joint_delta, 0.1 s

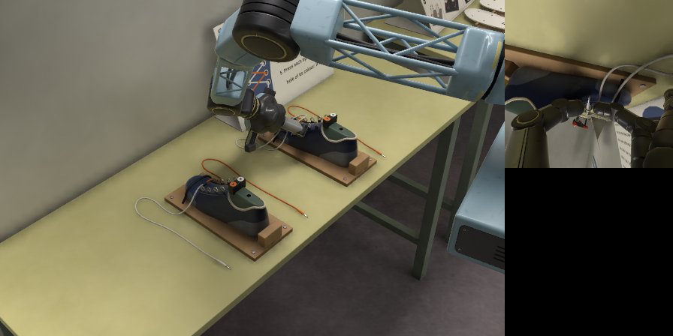R joints -15 79 -35 81 -11 44 17, 710 -280 65, -28 -68 -68, 96 -19 -20, 13, tips 0 -19 158, 30 124 157, 0 17 160, -30 123 158. Torso joints 694. Base. Camera 60 969 1087, 41 -66 -63, -86 -52 -2

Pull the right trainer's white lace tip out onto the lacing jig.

R501508497498495497498501t500499500m500500500r500502498
